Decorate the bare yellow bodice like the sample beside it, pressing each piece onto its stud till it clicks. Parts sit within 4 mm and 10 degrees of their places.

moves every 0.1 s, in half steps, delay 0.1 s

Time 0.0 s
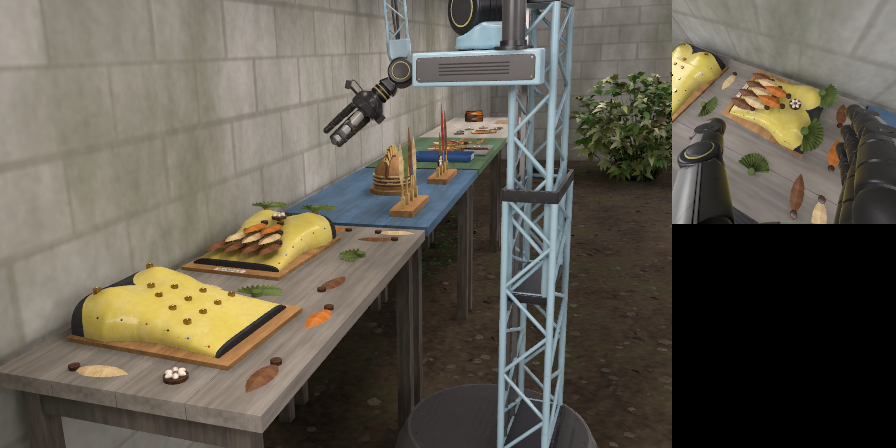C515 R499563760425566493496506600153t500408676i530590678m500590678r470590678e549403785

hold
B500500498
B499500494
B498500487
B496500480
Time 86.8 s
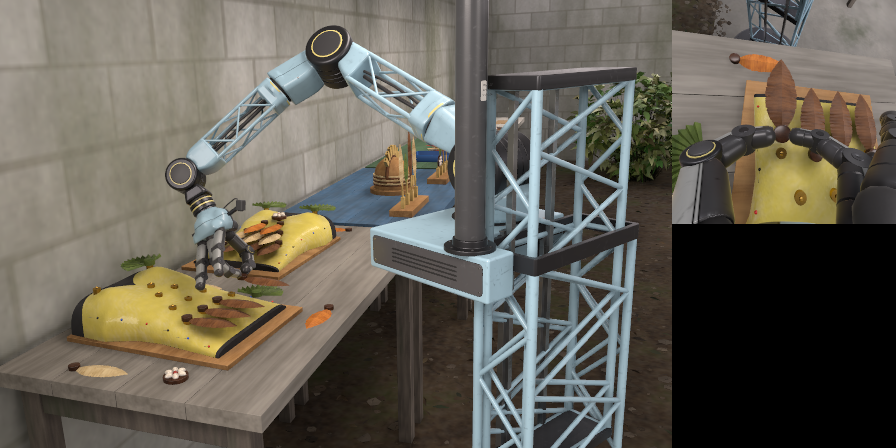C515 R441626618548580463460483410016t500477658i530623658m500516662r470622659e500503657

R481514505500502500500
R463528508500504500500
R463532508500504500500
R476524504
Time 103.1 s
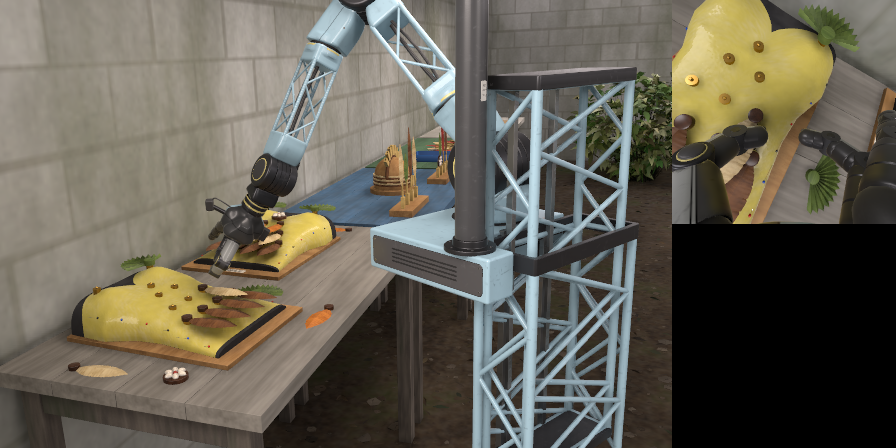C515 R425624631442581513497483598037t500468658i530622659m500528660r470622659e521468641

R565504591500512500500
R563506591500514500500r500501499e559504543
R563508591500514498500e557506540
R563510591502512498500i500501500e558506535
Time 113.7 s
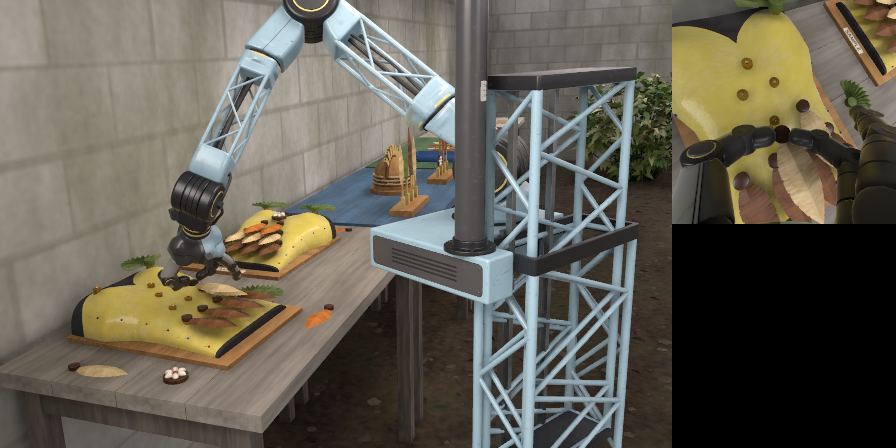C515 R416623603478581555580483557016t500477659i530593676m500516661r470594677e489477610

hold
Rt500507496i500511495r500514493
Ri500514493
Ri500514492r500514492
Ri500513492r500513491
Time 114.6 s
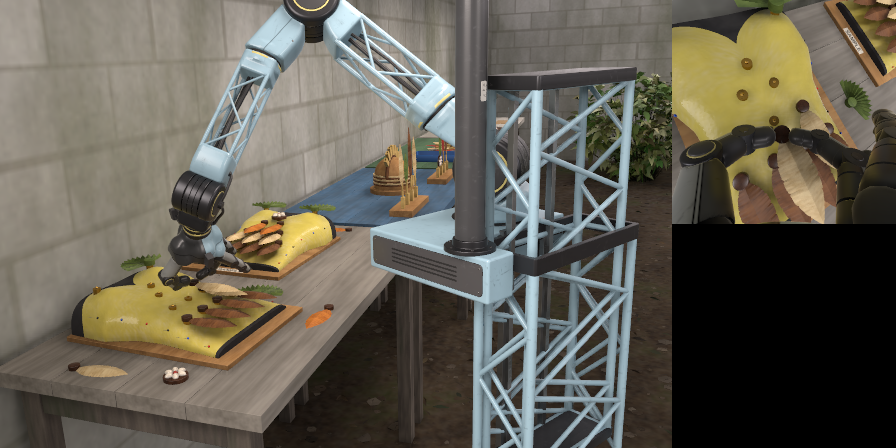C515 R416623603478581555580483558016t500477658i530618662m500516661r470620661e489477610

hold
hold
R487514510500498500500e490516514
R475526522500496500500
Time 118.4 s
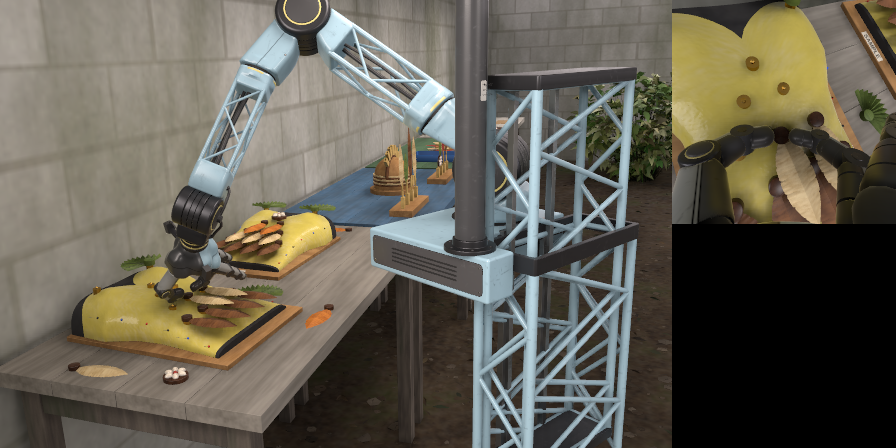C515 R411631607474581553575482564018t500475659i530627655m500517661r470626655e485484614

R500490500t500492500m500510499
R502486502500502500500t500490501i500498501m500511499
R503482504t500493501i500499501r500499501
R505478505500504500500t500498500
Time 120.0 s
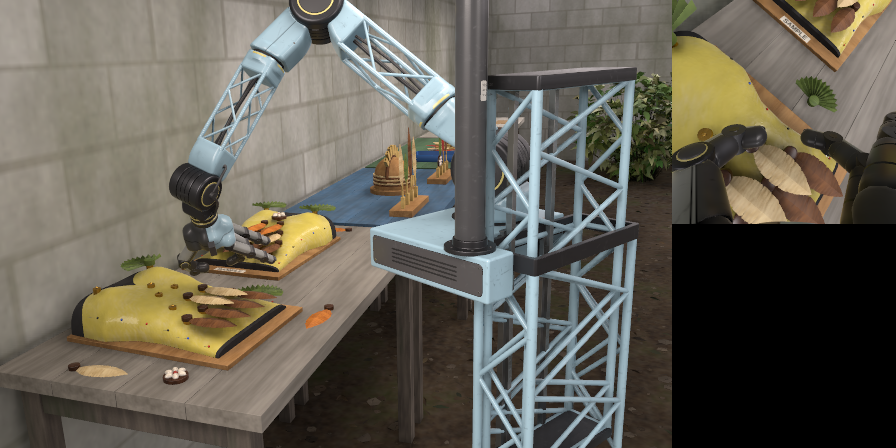C515 R427623627502582557596483520041t500467658i530625657m500531660r470625657e493478620

R528516538500526498500
R528520538498526498500
R529522540498526500500
R529524540500526500500
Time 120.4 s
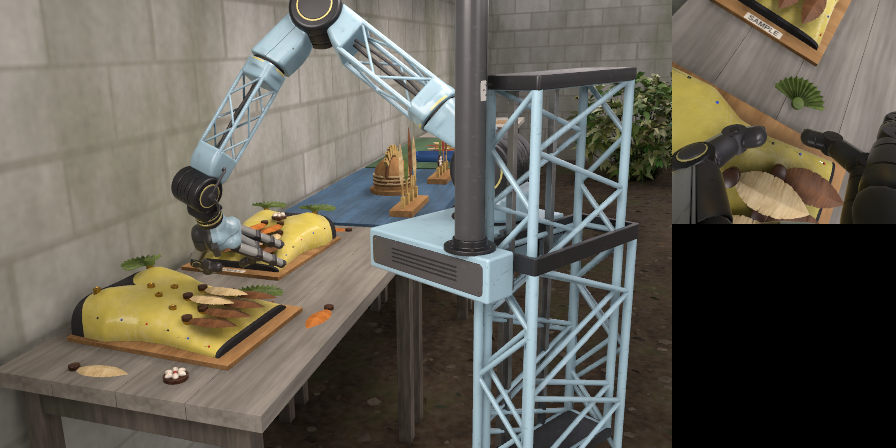C515 R433627636514582555598483501041t500467658i530625657m500531660r470625657e493481624

R528528538500526500500
R526528536500526500500
R526526534500524500500
R523524531498522500500
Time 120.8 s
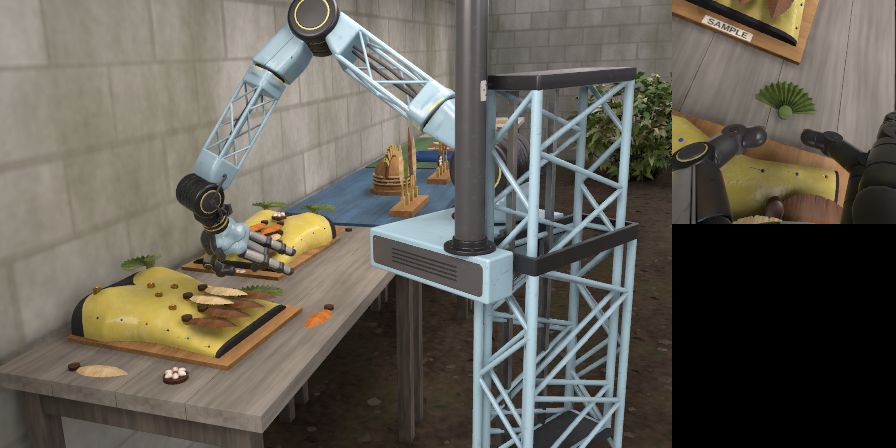C515 R440633644524582552597483482041t500467658i530625657m500531660r470625657e492485629

R520520527498518500500
R513510516500510500500
hold
R500500500
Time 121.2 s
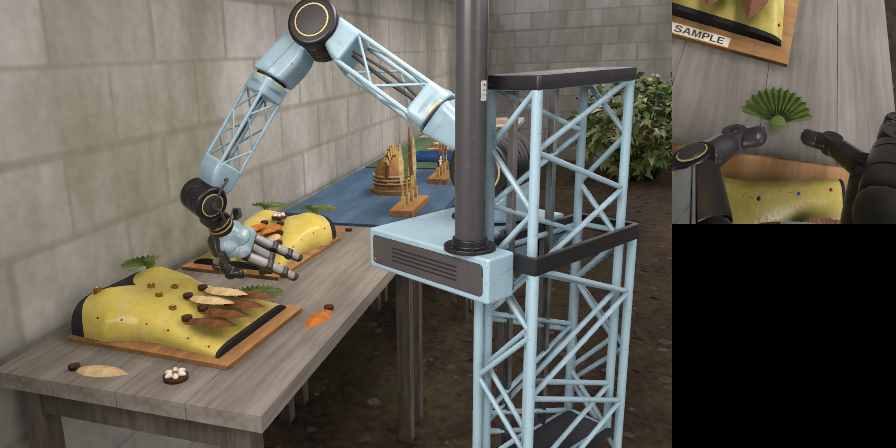C515 R443636648529583548594483472041t500467658i530625657m500531660r470625657e492488634

hold
R503504504
R507526517
R513548530500502500500
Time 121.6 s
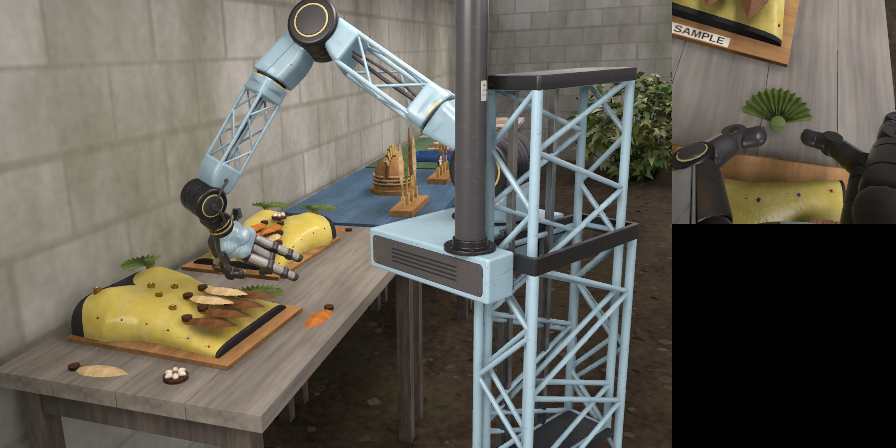C515 R443637649529583548594483472041t500467658i530625657m500531660r470625657e492488634

R510552525
R504542510
R502530502
R500520502
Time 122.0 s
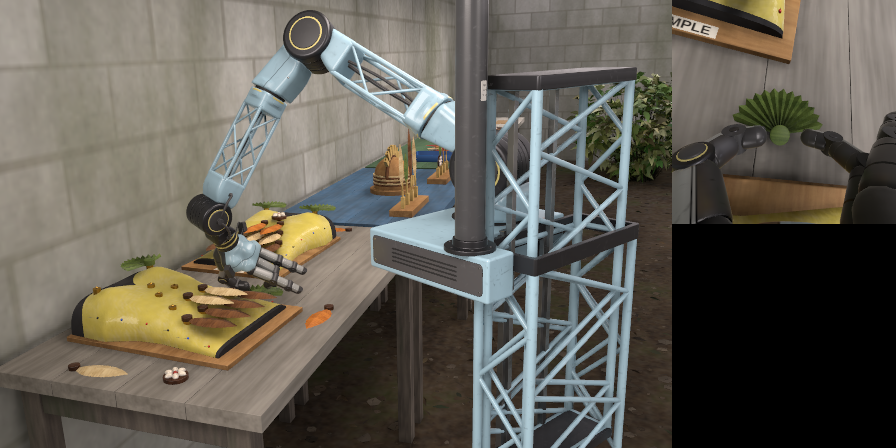C515 R445648653530583548594483471041t500467658i530625657m500531660r470625657e489495637

R500510500
hold
hold
hold
R500502498t500504500m500496500
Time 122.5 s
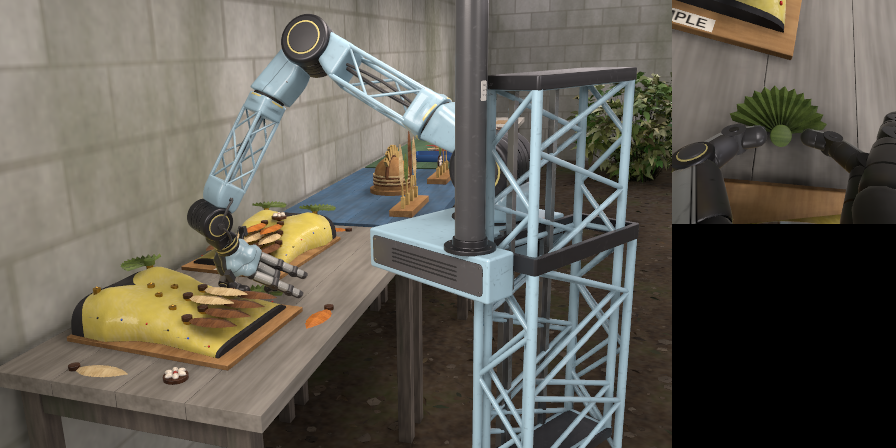C515 R445650653530583548594483471041t500467658i530625657m500531660r470625657e488497637

Rt500506500m500495500
R500502498m500495500
Rm500495500
Rt500502500m500495500
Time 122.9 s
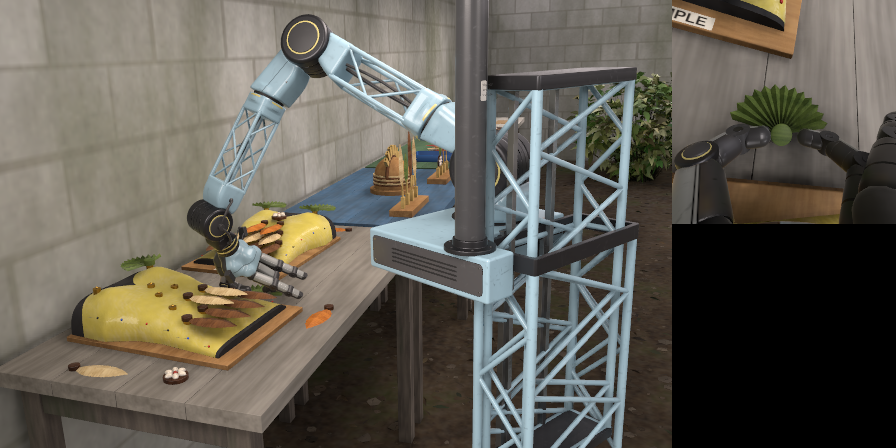C515 R445650652530583548594483471031t500472658i530625657m500526660r470625657e488497637

R500500500t500502500m500495500
Rt500503500m500495500
Rt500504500m500495500
Rt500501500m500499500
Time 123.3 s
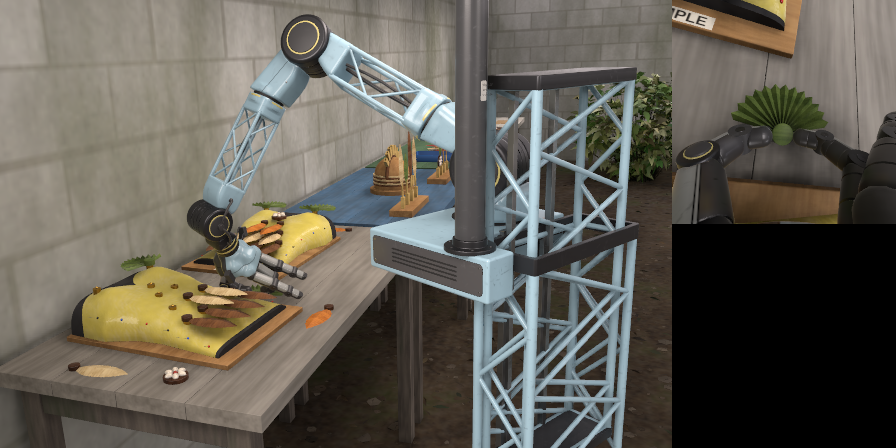C515 R445650652530583548594483471023t500474658i530625657m500520660r470625657e487497637

R500498500t500502499i500498501m500495498r500498502
R500492500i500497503m500495497r500496504
R498480500t500503498i500496503m500494497
R491464495500494500500i500493506m500495498r500496503
R480450487500488500500t500504498r500496503
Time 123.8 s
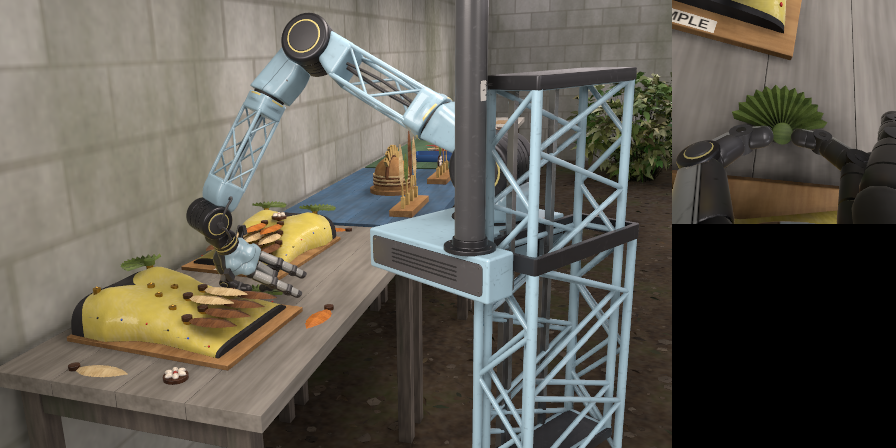C515 R445648652530583548594483471021t500475658i530622659m500519660r470622660e488495637

R460438476500480500500i500492506m500494498r500495504
R440432467500470500500t500505498i500494505m500492497r500492506
R431432460500466500500i500494504r500492506
R429436458500464500500t500506498m500491496
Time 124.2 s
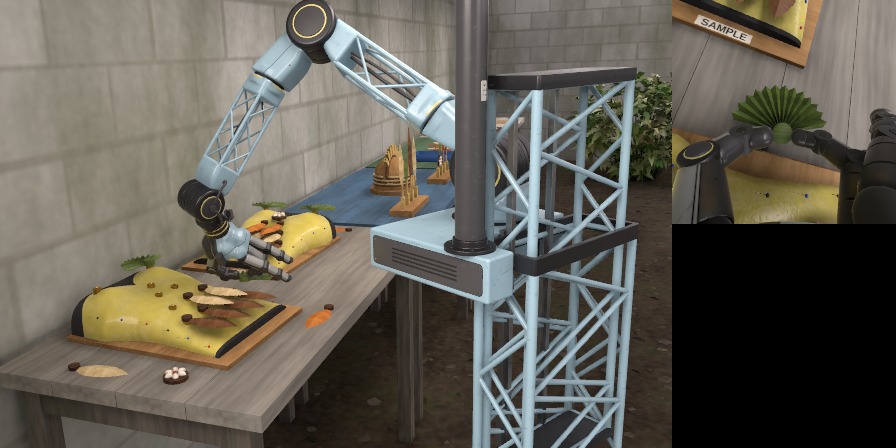C515 R436635648522583552598483486021t500475658i530614666m500519660r470616664e491488632

R429442460500464500500t500507497i500499500m500490495r500496503
R429450460502464500500t500508497i500498501m500489495
R427456459502464500500i500496502m500488494r500499500
R427462461500464500500t500509496m500487494r500501499
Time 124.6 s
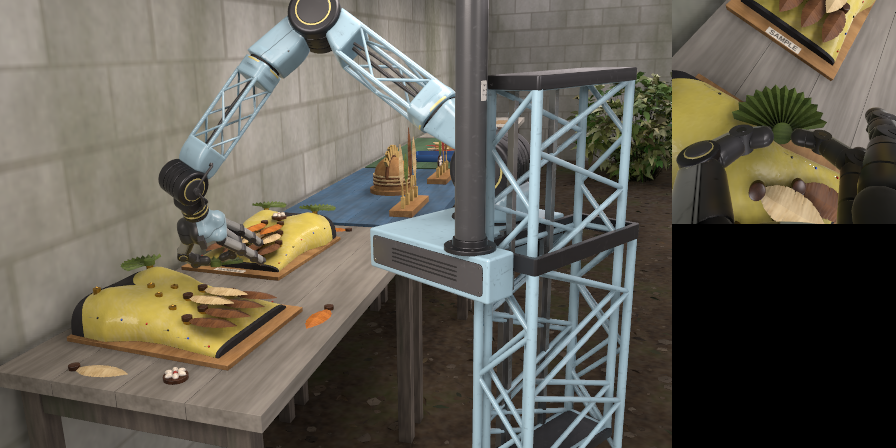C515 R420623639508583556598482512021t500475658i530610668m500519660r470609669e492482626

R429468460500464502500i500498501r500501499
R429472460500462502500m500485493r500498501
R429476458500462502500t500510495m500485492
R429480460500464502500i500499501m500484492r500497502
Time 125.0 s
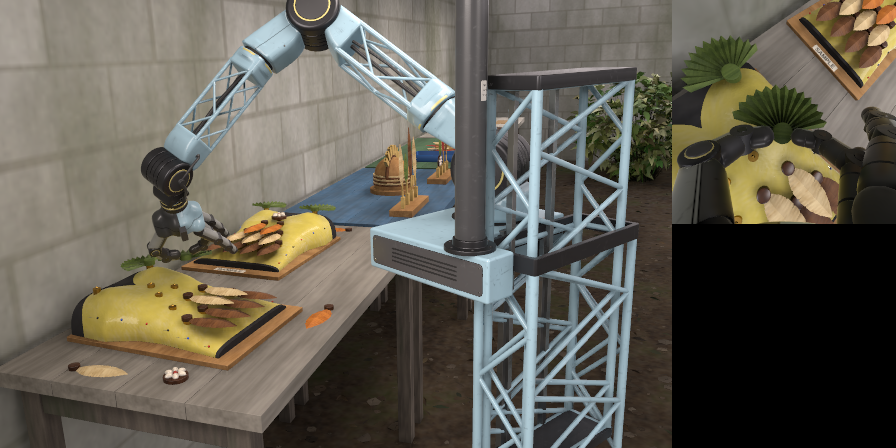C515 R404615630493583556591482539020t500475658i530606670m500519660r470609669e491481622

R427486461500464502500
R427492461500462500500t500511494i500498501m500483491r500497502
R427496461500462502500t500512494i500497501m500482490
R429500460498464502500
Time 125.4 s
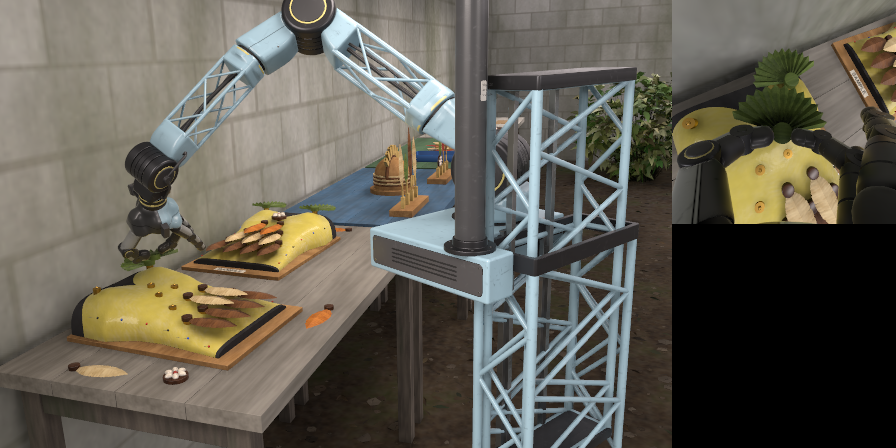C515 R387612622478583552576482562020t500475658i530605671m500519661r470606671e488484620

R429504460498464502500t500513493i500498501m500481489r500498501
R427506461500462502500i500498502m500480489r500498501
R427510461500462502500
R429514460498464502500t500514492i500497502m500478487r500497501
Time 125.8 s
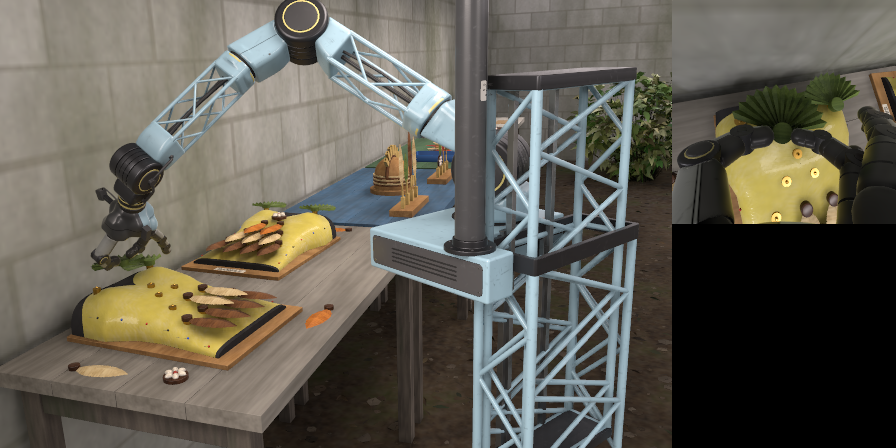C515 R371613613465583544557482580020t500475658i530603672m500519660r470603672e483489620

R440516469498470502500i500497501r500496502
R454514477500476502500t500515492m500477487r500496502
R475508486500486502500i500497501m500477486r500496502
hold
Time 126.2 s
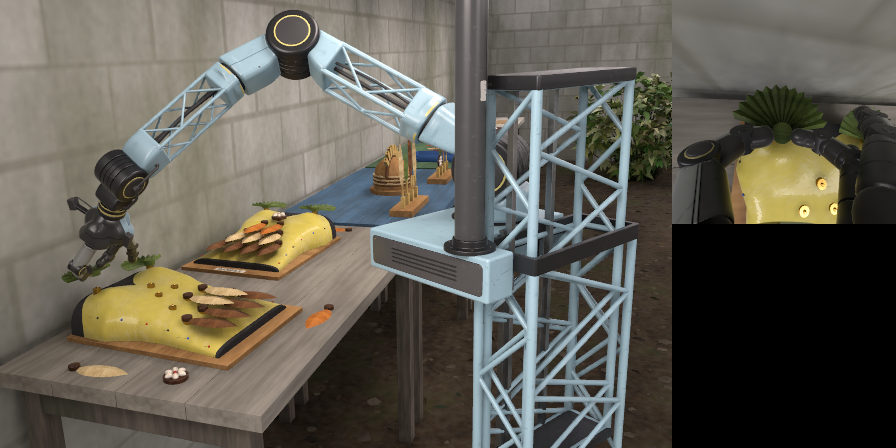C515 R358616606456583534537482591020t500475658i530599674m500519660r470600674e478496620

Ri500496502m500478488r500496502
Rt500511494i500495502m500483491r500495502
Rt500509495i500509496m500486493r500509495
Ri500514492r500514492
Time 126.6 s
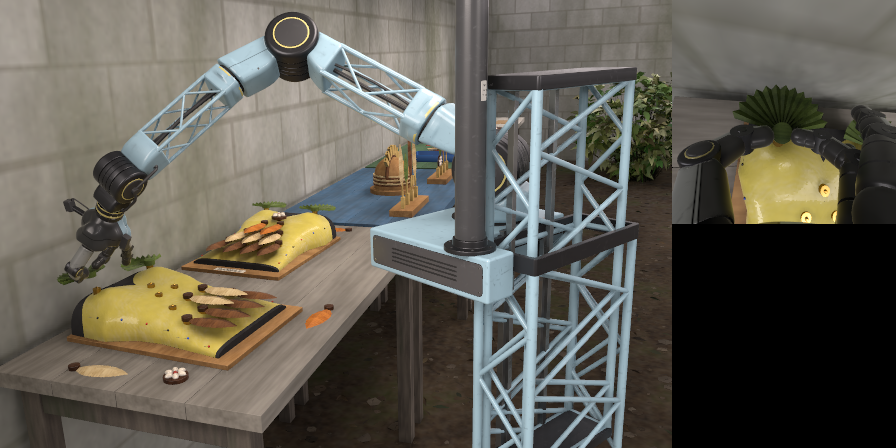C515 R357616605454583533535482592020t500475659i530595676m500519661r470595676e478497620

Ri500514492r500514492
Ri500513491r500513491
R500500500i500513491r500513491
Ri500512491r500511492
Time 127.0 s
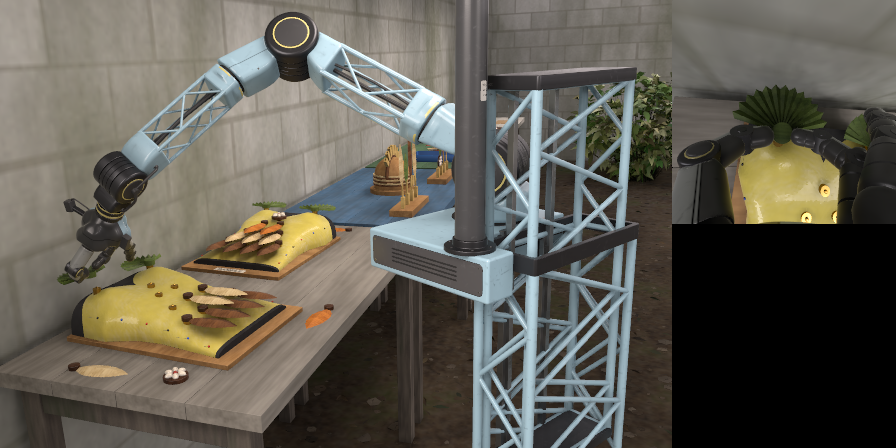C515 R357616605454583533535482592020t500475659i530610667m500519661r470610668e478497620

Ri500509493r500508494
Ri500507495r500506495
hold
hold
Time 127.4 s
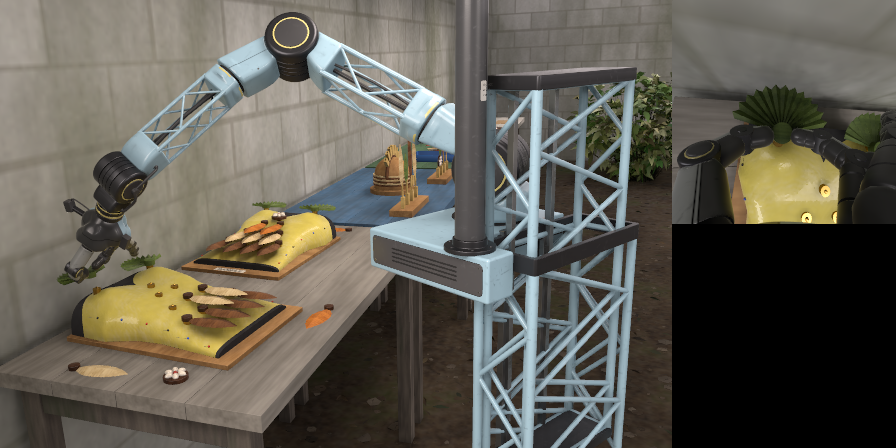C515 R357617605454583533535482592020t500475659i530623658m500519661r470622659e478497620

R510506498
R518512497
R518516497
R512516498
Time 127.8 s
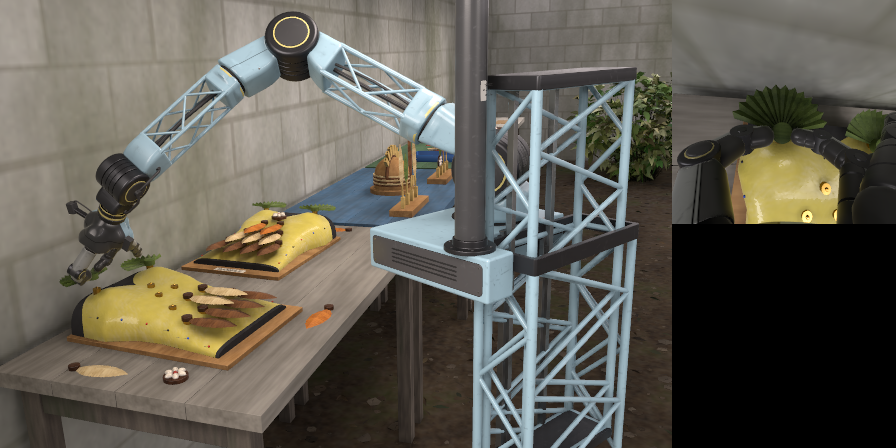C515 R359618605454583533535482592020t500475659i530626656m500519661r470624657e478496620

R506516497
R502512500
R500510500
R500510500
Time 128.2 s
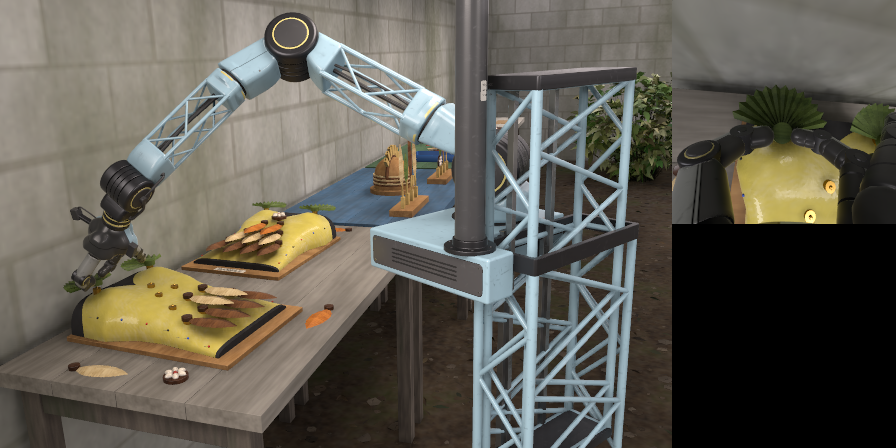C515 R360621604454583533535482592020t500475659i530626656m500519661r470624657e478497620

R500508500
R500504500
hold
hold
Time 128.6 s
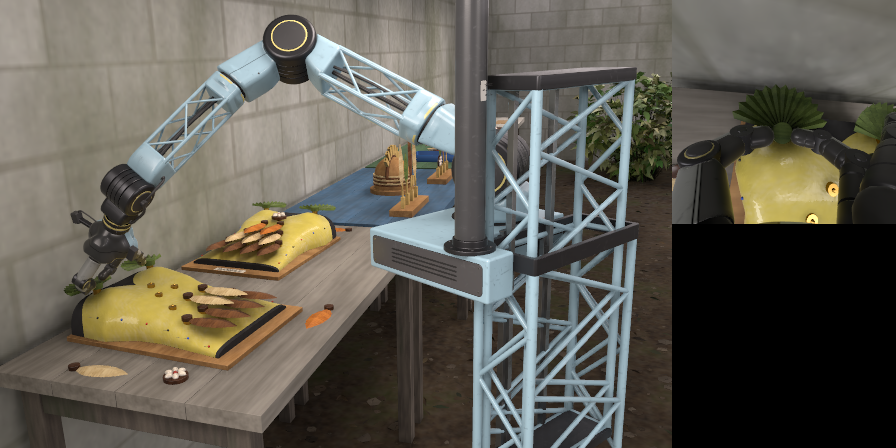C515 R360623604454583533535482592020t500475658i530626656m500519661r470624657e477498620

R500506500
R500510500
R502514500
R502518500
R502520502
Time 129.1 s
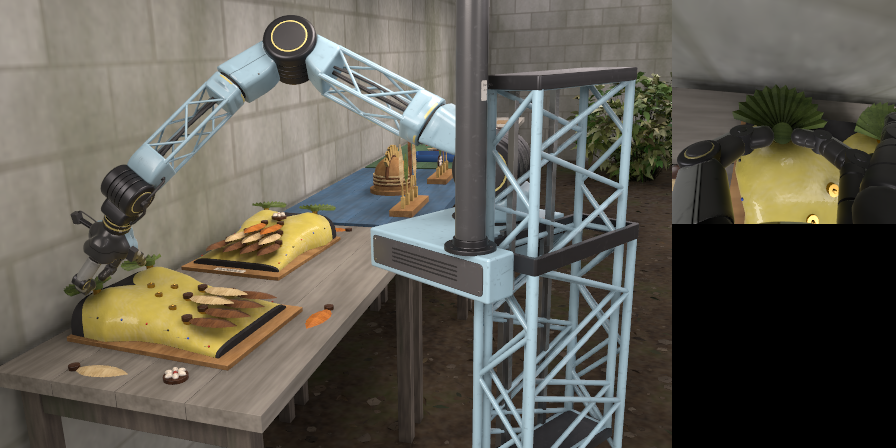C515 R360623604454582533535482592020t500475658i530626656m500519660r470624657e477499620

R502522502
R502522502i500501499r500502498
hold
R502512502
R502502502r500501500
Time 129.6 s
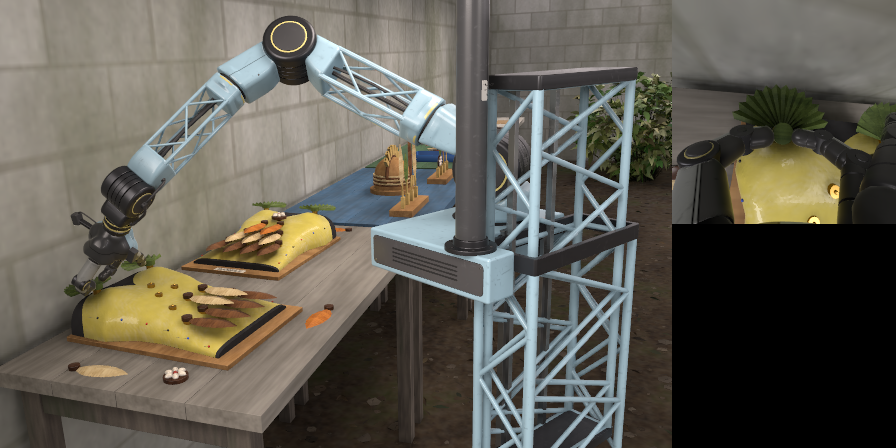C515 R360624604454582533535483592021t500476657i530626656m500520660r470625656e477499620

R502496502
R502490502
R502490500
hold
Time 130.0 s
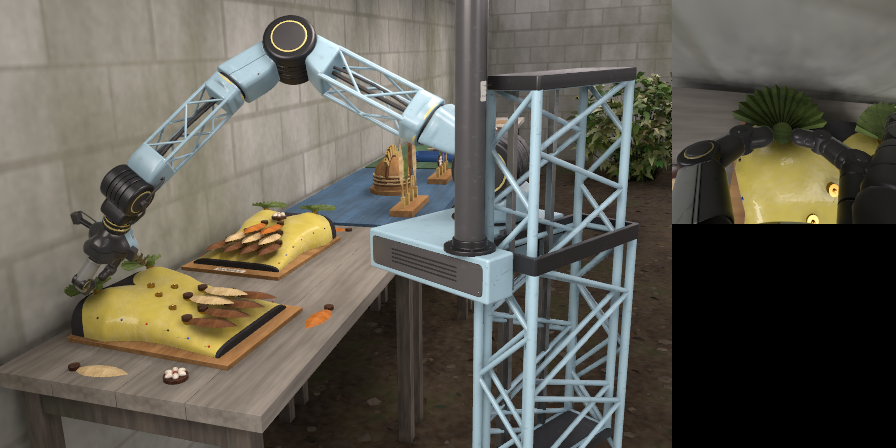C515 R360623604455583533535482592020t500475658i530626655m500518661r470627655e477498620

hold
R500492500
Rt500507496m500490494
R500494500t500502499m500496498
Rt500499500m500501500
R502498500
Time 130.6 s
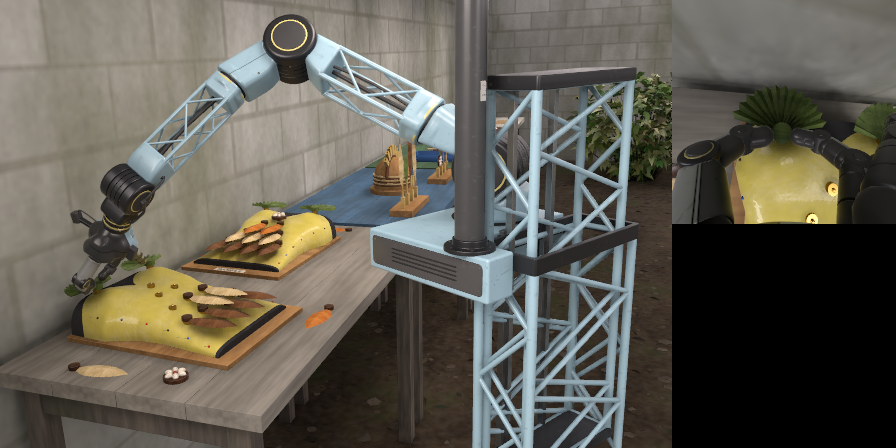C515 R360623604454583533535482592020t500475658i530626655m500518661r470626656e477498620

R502502500t500498500m500502500
Rt500497500m500505500
Rt500495500i500499501m500507499r500499501
R502498500t500493500m500509499
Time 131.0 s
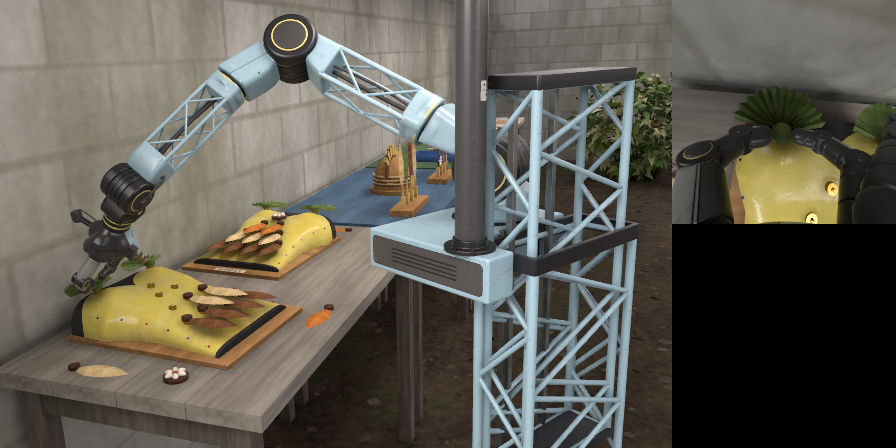C515 R360622604454582533535482592024t500474658i530626655m500520661r470626656e477498620

R502496500t500496499m500506499
R500494500t500499500i500499501r500499501
R500492500
R500488500
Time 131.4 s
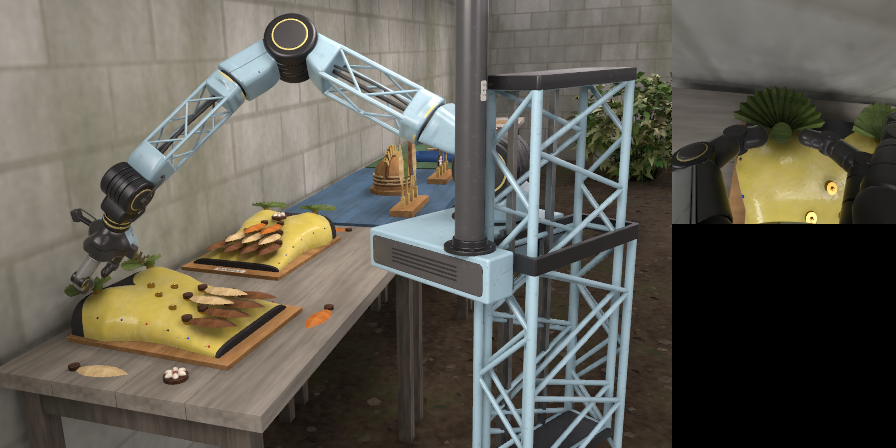C515 R360622604454583533535482592036t500469658i530625656m500528660r470625656e478497620

R502484500
R501482496500502500500
R502482490500506500500
R502488475500512500500
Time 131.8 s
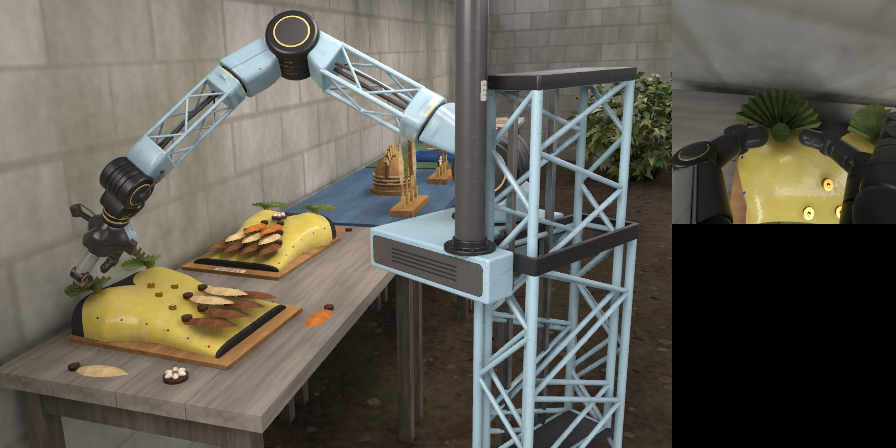C515 R360619604455583534536482592036t500469658i530625657m500528660r470625657e479496620

R504494461500516500500
R503502453500520500500
R505508453500522502500
R505514453500522502500
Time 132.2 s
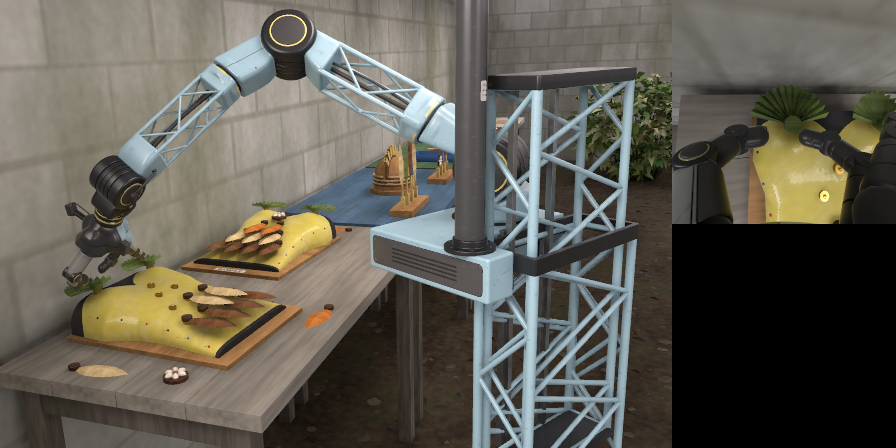C515 R361617596459583538546483587036t500469658i530625657m500528660r470625657e476496613

R504518451500520500500
R504520449500520500500
R502520451502522500500
R504522451502522500500
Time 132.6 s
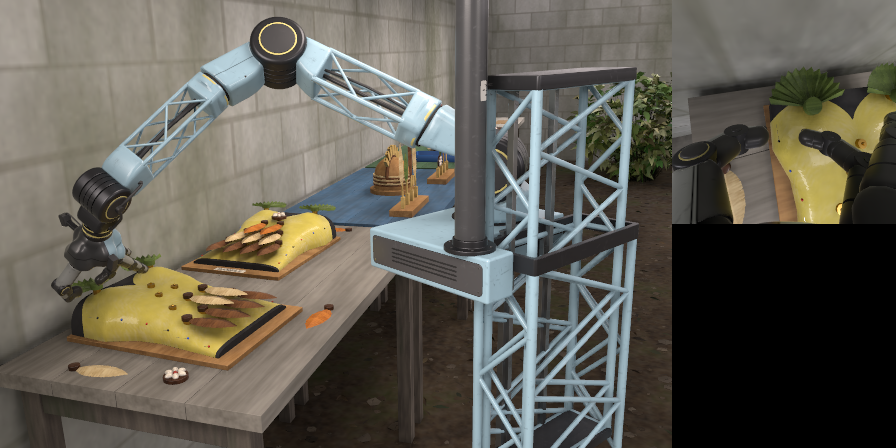C515 R362621586464582544559483579036t500469658i530625657m500528660r470625657e470500604

R504524449500522500500
R504522451500522502500
R504524451502522502500
R504524451502520500500
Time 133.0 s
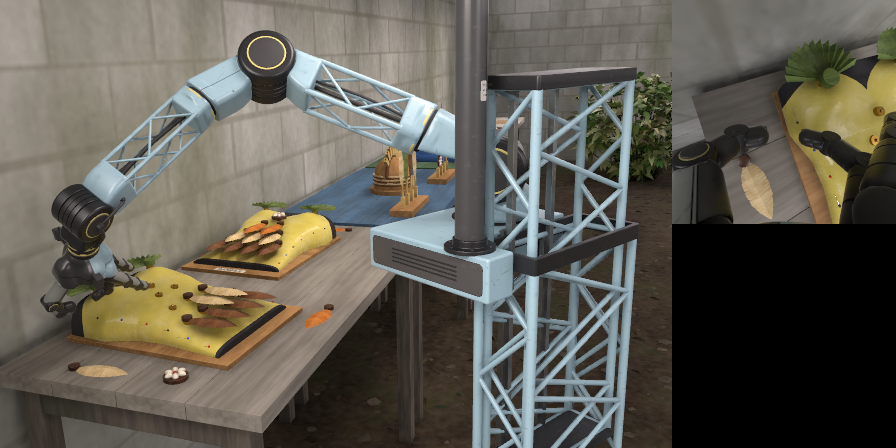C515 R363626576472582550572483567036t500469658i530625657m500528660r470625657e465508594

R504524451500520500500
R502522451500522500500
R502522451500522500500
R503522455502518502500
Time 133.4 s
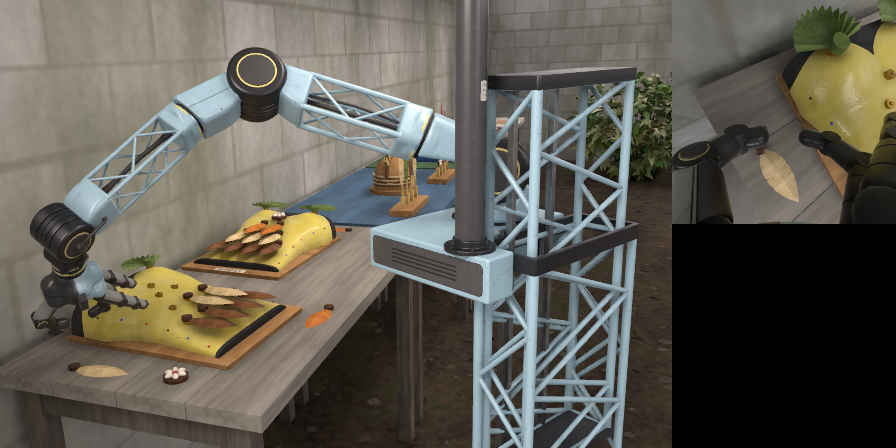C515 R364631565481581555582483554036t500469658i530625657m500528660r470625657e460516583

R504518463502516502500
R503514467500514500500
R502512471500512500500
R501508484
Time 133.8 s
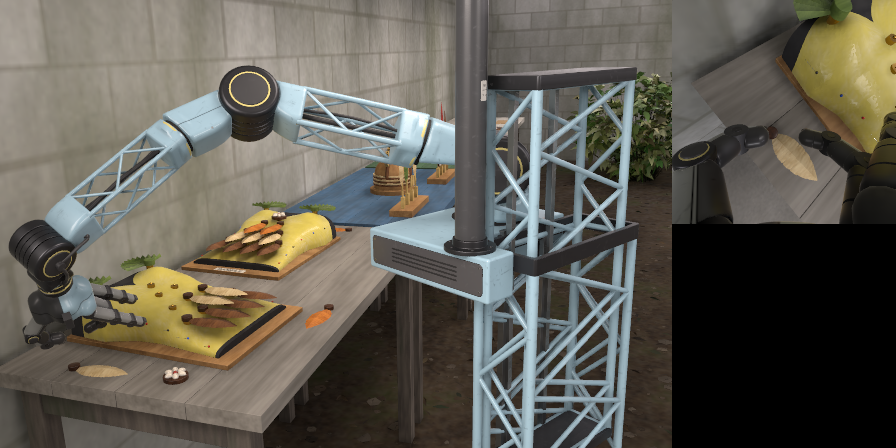C515 R364635556488581558589482543036t500469658i530625657m500528660r470625657e457524574

R501502496500502500500
hold
hold
R494528511500492500500
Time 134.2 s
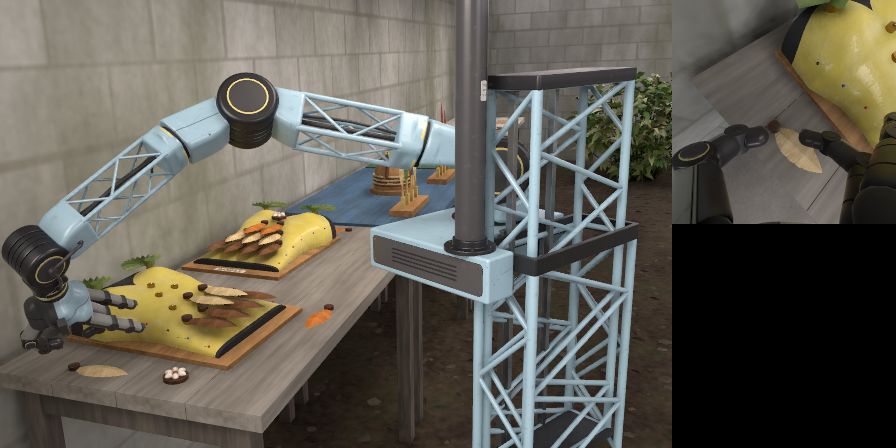C515 R365636554490581558590482540036t500469658i530625657m500528660r470625657e457527572

R487554522500484500500
R489560520500486500500
R495544507
R502530500
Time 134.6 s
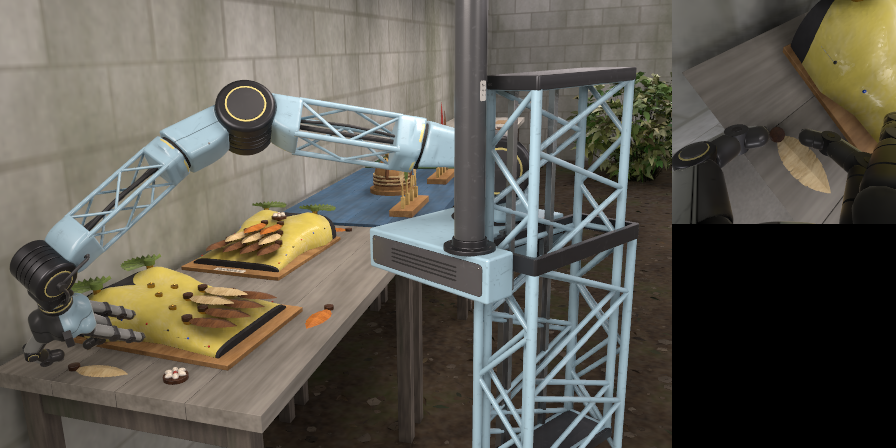C515 R362645558486581557586482547036t500469658i530625657m500528660r470625657e456531574

R500520500
R500510500
hold
hold
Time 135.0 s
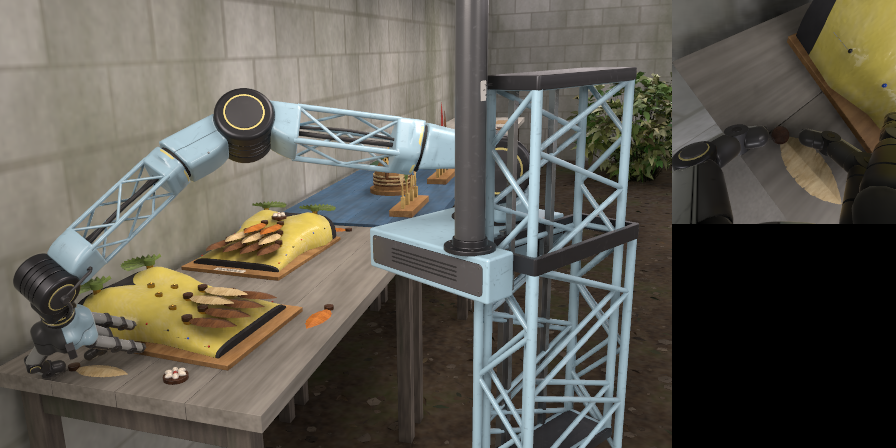C515 R362650557485581557586482548036t500469658i530625657m500528660r470625657e455534573

Rt500503500m500498500
Rt500506500m500495500
hold
Rm500495500
Rt500503500m500495500
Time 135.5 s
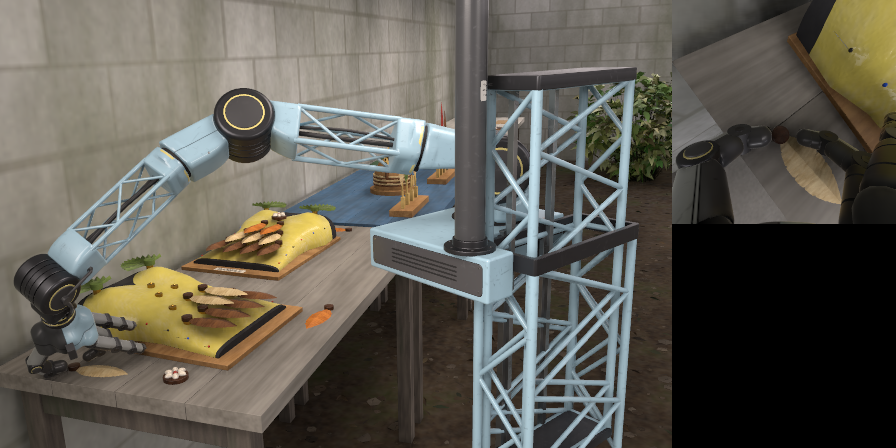C515 R362650557485581557586482548028t500474658i530625657m500525660r470625657e455534573

Rm500495500
Rt500503500m500495500
Rt500504499m500495500
Rt500504499m500495500
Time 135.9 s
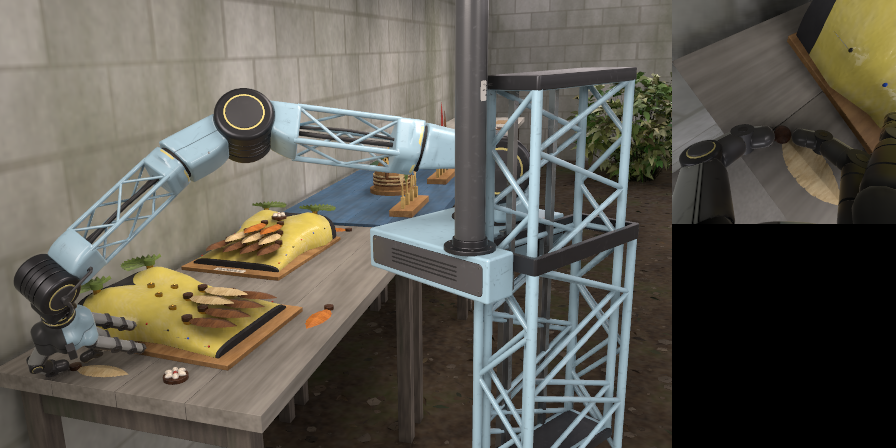C515 R362650557485581557586482548020t500476658i530625657m500519660r470625657e455534573

Rt500504500m500495500
Rt500504497i500497503m500492495r500498501
Rt500509494i500493506m500483490r500495504
R500500502t500514491i500493506m500477484r500493506
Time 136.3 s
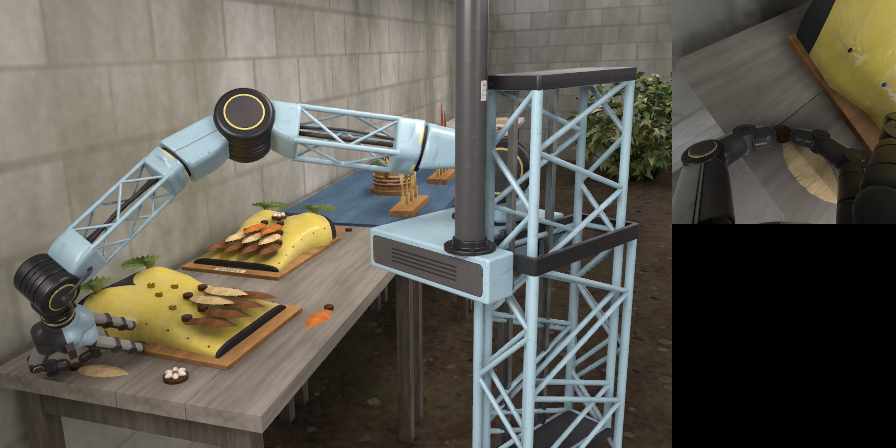C515 R363650557485581557586482548016t500478659i530625657m500517661r470624658e455534573

R500490502i500492506m500477485r500492506
R502480502t500516491i500492506m500475485r500492506
R509464505i500492506r500492506
R518450511500502500500i500492505m500476485r500492505
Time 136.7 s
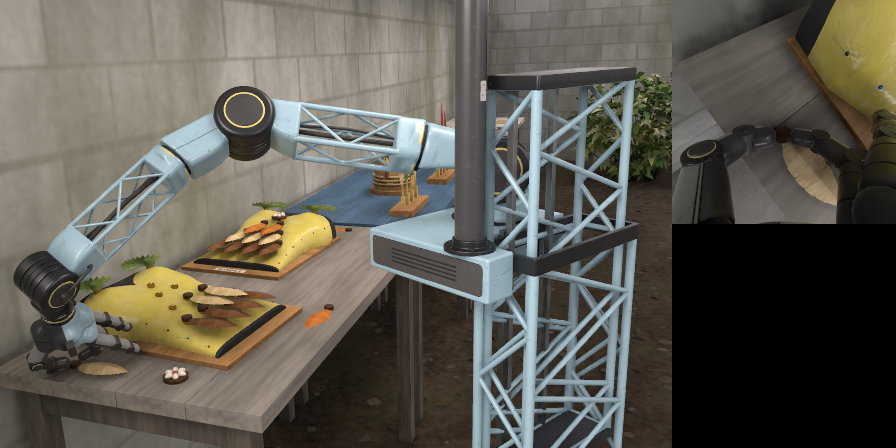C515 R363648558485581557586482548016t500478659i530615665m500517660r470615665e455532574

R537438527500504500500i500492505r500492505
R555436540500506500500i500492505r500492505
R566438548500506500500i500492505r500492505
R570442550500508498500r500492504
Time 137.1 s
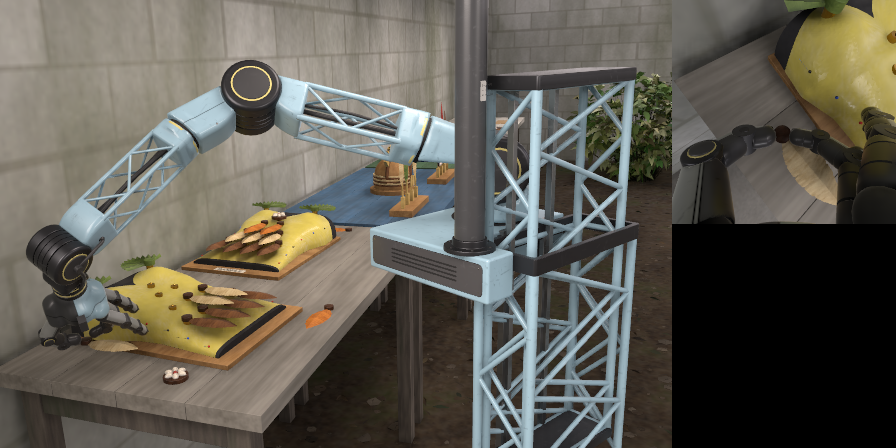C515 R370636563485581557587483546016t500478659i530605671m500517661r470606671e459518581

R575450551500508498500
R579458554500508498500
R582468556500508498500r500496501
R582478558500508498500
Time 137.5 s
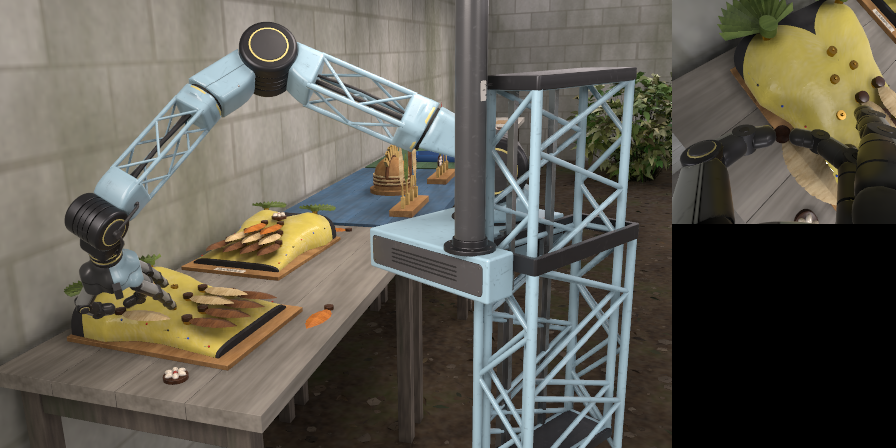C515 R386625573488581558589484542016t500478659i530600675m500517661r470597675e468501592

R584488558500510498500
R582496556500510498500
R566502546
R548506535502506498500
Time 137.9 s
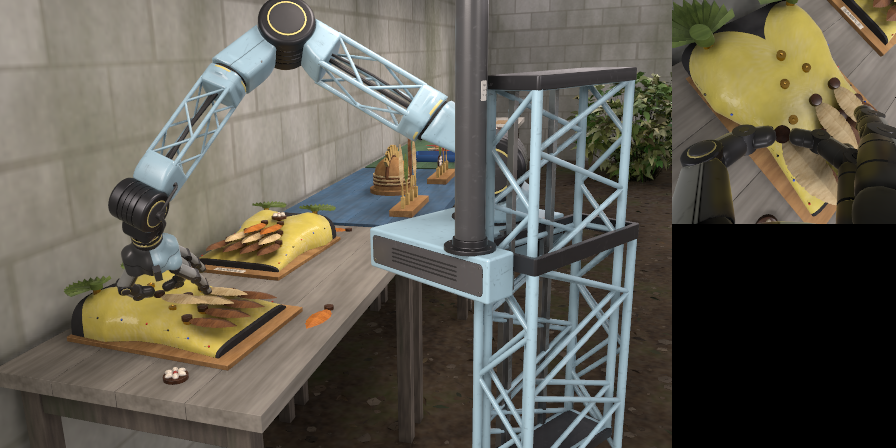C515 R404622586491581558592484537016t500478659i530599675m500517661r470594676e477489600

R525506518
R509502507500502498500
hold
hold
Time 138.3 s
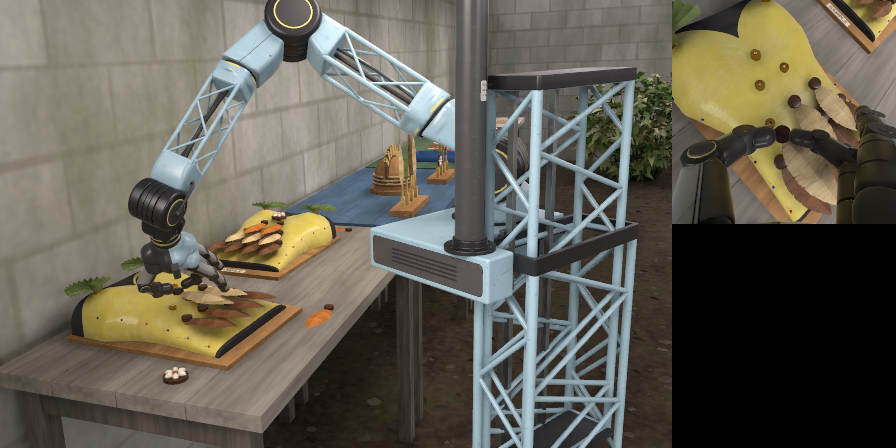C515 R410623590493581559592483535016t500478659i530599675m500517661r470594676e479486603

Ri500507495r500506498
Ri500513492r500514493
R500500500i500513492r500514492
Ri500513491r500514492
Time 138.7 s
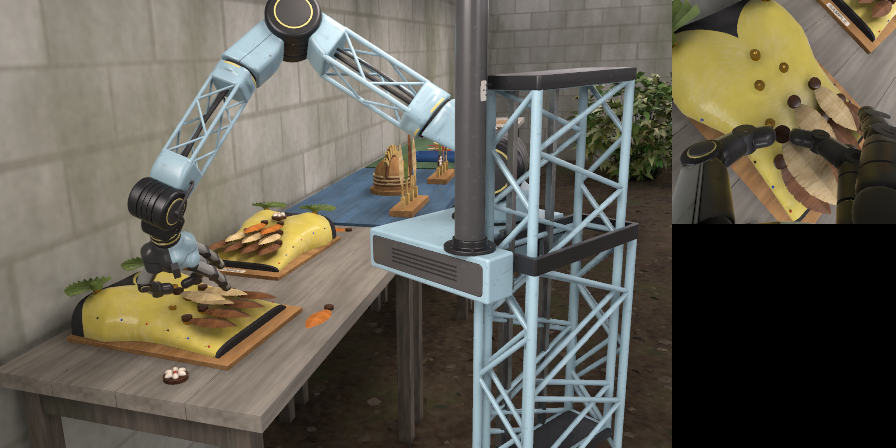C515 R410623590493581559592483535016t500478659i530605671m500517660r470600674e479486603

Ri500512491r500513491
Ri500511491r500513491
Ri500509492r500511491
Rr500508493
